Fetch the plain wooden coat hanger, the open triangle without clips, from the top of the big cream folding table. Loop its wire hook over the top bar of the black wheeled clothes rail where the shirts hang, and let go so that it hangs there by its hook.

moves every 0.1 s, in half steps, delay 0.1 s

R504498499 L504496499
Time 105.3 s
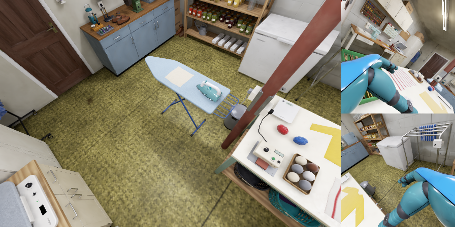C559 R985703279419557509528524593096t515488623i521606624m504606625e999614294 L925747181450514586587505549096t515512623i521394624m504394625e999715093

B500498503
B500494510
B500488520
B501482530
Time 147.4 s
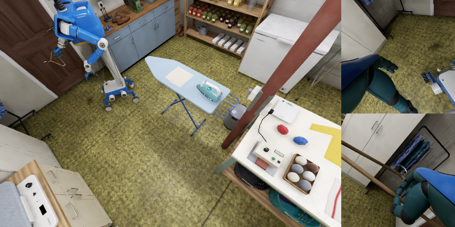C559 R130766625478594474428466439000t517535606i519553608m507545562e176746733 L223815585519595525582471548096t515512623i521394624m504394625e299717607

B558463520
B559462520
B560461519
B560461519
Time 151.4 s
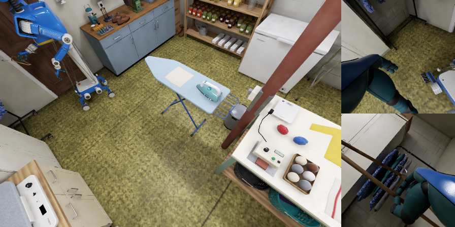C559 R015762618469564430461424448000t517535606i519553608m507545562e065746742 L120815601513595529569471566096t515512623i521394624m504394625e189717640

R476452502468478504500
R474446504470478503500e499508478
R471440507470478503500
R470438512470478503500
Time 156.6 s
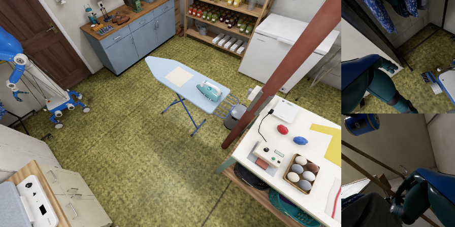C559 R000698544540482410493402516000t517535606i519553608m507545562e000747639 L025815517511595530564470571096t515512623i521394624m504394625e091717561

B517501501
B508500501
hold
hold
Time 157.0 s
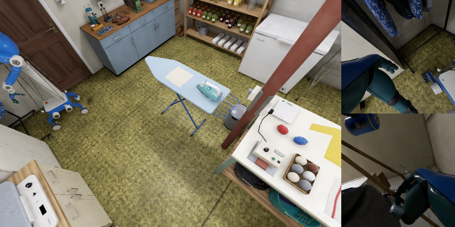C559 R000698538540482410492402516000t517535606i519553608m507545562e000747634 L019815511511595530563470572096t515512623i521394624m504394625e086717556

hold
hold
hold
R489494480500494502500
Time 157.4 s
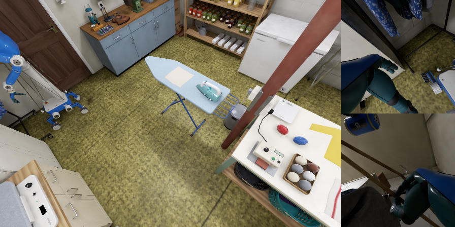C559 R000698539540482410493402516000t517535606i519553608m507545562e000747634 L020814512511595529563471572096t515512623i521394624m504394625e086717557

R480486462499488502500
R466478438497480503500
R453474421499476502500
R449472410500476500500
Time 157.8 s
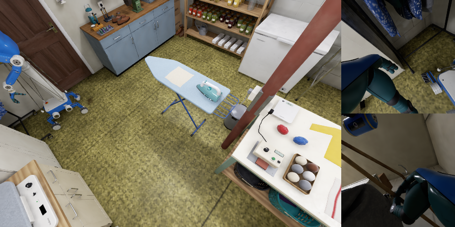C559 R000696532547482414493402517000t517535606i519553608m507545562e000744626 L020814512511595529563471572096t515512623i521394624m504394625e086717557

R448472406501478498500
R452474407500482494500
R455472412502486493500
R466478428502490491500
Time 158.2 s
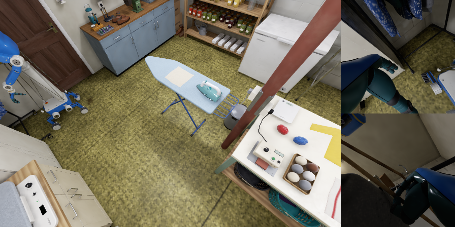C559 R000691513561481423488402516000t517535606i519553608m507545562e000734606 L019815512511595530563470572096t515512623i521394624m504394625e086717557

R475482449502494493500
R487490472
R496494493
hold
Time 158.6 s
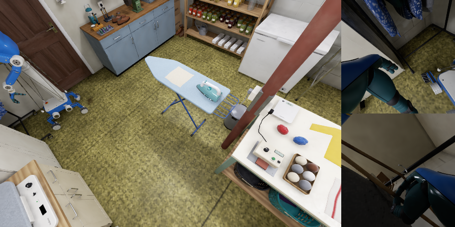C559 R000688501564479426483402514000t517535606i519553608m507545562e000726593 L019815512511595530563470572096t515512623i521394624m504394625e086717557

hold
hold
hold
R499496504
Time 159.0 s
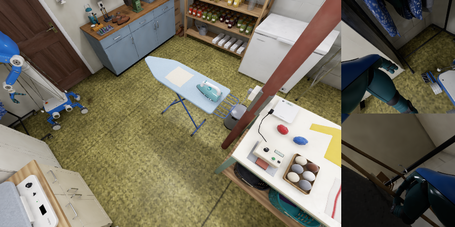C559 R000688502564479426483402514000t517535606i519553608m507545562e000726593 L019815512511595530563471572096t515512623i521394624m504394625e086717557

R499496504
hold
hold
hold
R497494495501500498500
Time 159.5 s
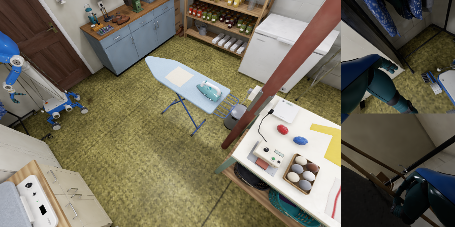C559 R000688502564479426483402514000t517535606i519553608m507545562e000726593 L019815512511595530563471572096t515512623i521394624m504394625e086717557

R491492488503498495500
R484490477504498493500
R479488472506500492500
R476482471508500490500
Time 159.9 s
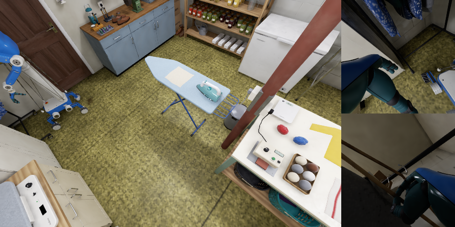C559 R000686498563478426480403511000t517535606i519553608m507545562e000724591 L019815512511595530563471572096t515512623i521394624m504394625e086717557

R477478475510500489500
R479472481508500490500
R480466484506500492500e494482483
R483460488505500495500
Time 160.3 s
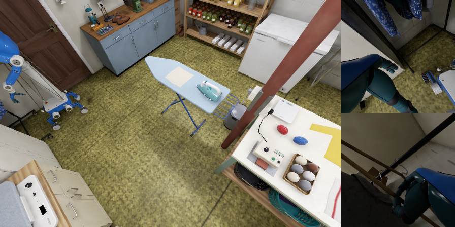C559 R000682493562478425473404505000t517535606i519553608m507545562e000720587 L019815512511595530563471572096t515512623i521394624m504394625e086717557

R485458489503500497500
R491458496
R498456500501502498500
R505458505
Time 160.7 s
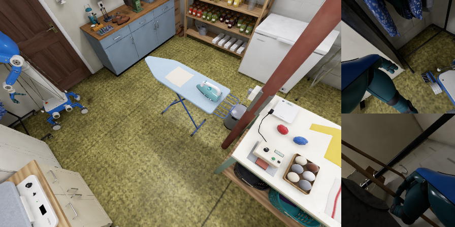C559 R000674491562479424471404503000t517535606i519553608m507545562e000716584 L019815512511595530563470572096t515512623i521394624m504394625e086716557

R511464510498500500500
R514470513497500503500
R516478513497500505500
R516488515495500505500
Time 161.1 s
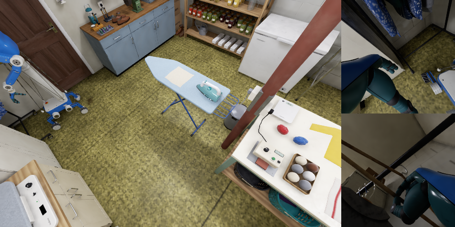C559 R000668492562478424471404504000t517535606i519553608m507545562e000716586 L019815512511595530563471572096t515512623i521394624m504394625e086716557

R518498516494500508500
R516506515492500508500
R513512511490500511500
R505518505492498510500
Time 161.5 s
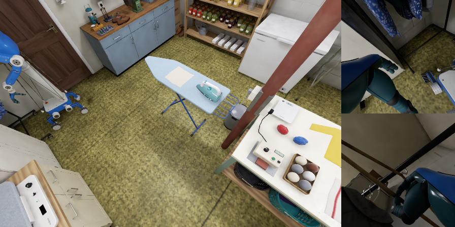C559 R000668495563478425477403508000t517535606i519553608m507545562e000718588 L019815512511595530563471572096t515512623i521394624m504394625e086716557

R502520501492498510500
R500518500494500508500
R500512500495500505500
hold
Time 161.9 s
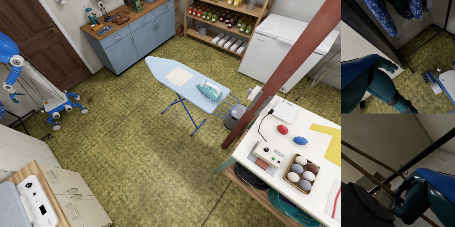C559 R000672495564478427483403514000t517535606i519553608m507545562e000716585 L019815512511595530563471572096t515512623i521394624m504394625e086716557

hold
hold
hold
R498514500
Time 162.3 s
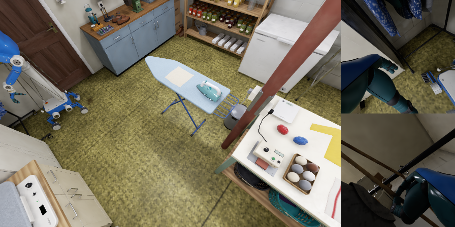C559 R000672495565478427483402514000t517536606i519553608m507545562e000715584 L020815512511595530563471572096t515512623i521394624m504394625e086717557

R500518502
hold
Rt502512494i504483487
Rt500504498i501493496
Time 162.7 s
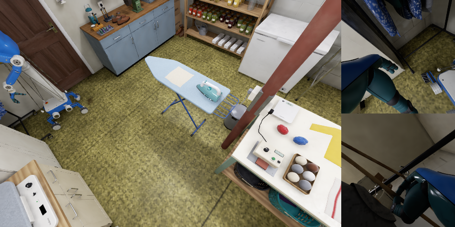C559 R000672496565478427483402514000t517537606i519554609m507545562e000716584 L020815512511595529563471572096t515512623i521394624m504394625e086717557

R495516497t500498500i500501500
Rt500495501i500501500
Rt500493501i500502498
Rt499485501i499514496m500499505
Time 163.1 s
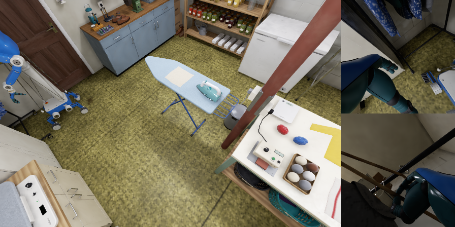C559 R000674495565479427483402514004t517534606i518561611m507545562e000716584 L020815512511595530563471572096t515512623i521394624m504394625e086717557

Rt500490500i499515495m500499506
Rt500492501m500500507
Rt500498500i499502500m499500506
Ri500498501m499500505
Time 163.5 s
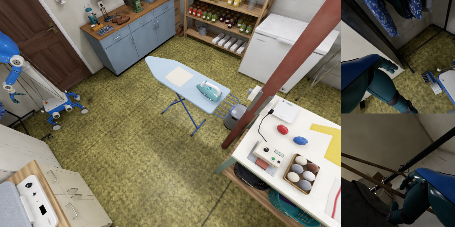C559 R000674495565479427483402514023t517522607i517575606m507544569e000716584 L019815512511595530563470572096t515512623i521394624m504394625e086717557

R501496504
R495496512m500500502
R487494524
R481496538
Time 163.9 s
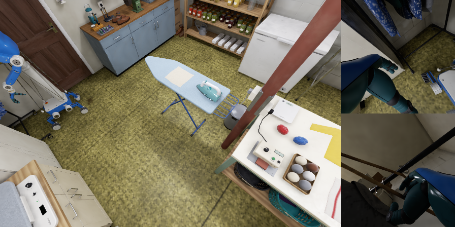C559 R000674496565479427483402514022t516522607i517573607m506544574e000716585 L019815512511595530563471572096t515512623i521394624m504394625e086716557

R480500550
R491514564
R510532572
R528548571
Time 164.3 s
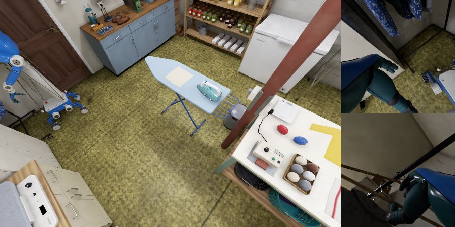C559 R000676506565479427483402513022t516522607i517573607m506544574e000719592 L019815512511595530563470572096t515512623i521394624m504394625e086716557

R541560566
R550570560e547558556
R553576555500500502500e552556553
R555576554
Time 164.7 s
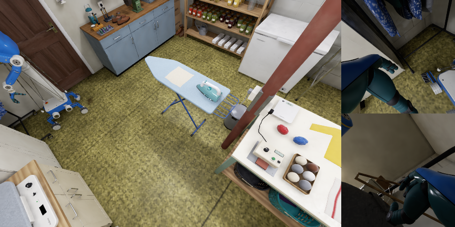C559 R000690519564479426483402513022t516522607i517573607m506544574e000730605 L019814512511595530563470572096t515512623i521394624m504394625e086716557

R554574552
R546560544
R533544533
R518522516
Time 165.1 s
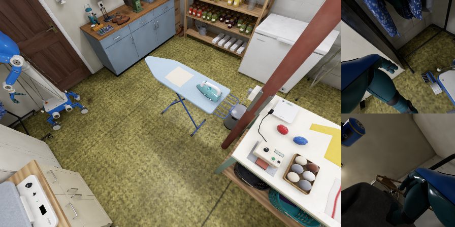C559 R000704529564479426484402513022t516522607i517573607m506544574e000739616 L019814512511595530563471572096t515512623i521394624m504394625e086717557

hold
R502498501
hold
hold
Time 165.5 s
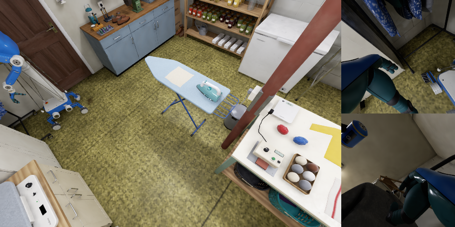C559 R000706530564479426484402513022t516522607i517573607m506544574e000741618 L019815512511595530563470572096t515512623i521394624m504394625e086717557

hold
hold
hold
hold
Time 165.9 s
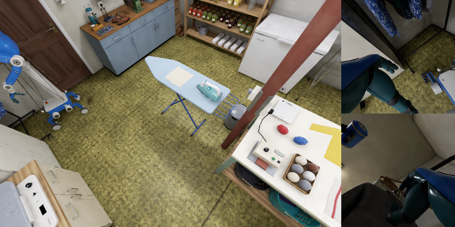C559 R000706530564479426484402513022t516522607i517573607m506544574e000741618 L019815512511595530563471572096t515512623i521394624m504394625e086717557

hold
hold
hold
hold
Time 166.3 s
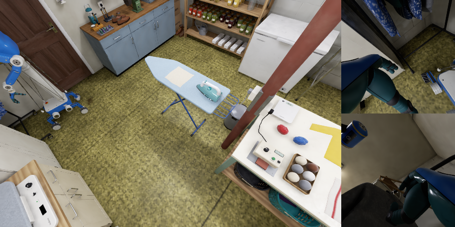C559 R000706530564479426484402513022t516522607i517573607m506544574e000741618 L019815512511595530563471572096t515512623i521394624m504394625e086717557

done
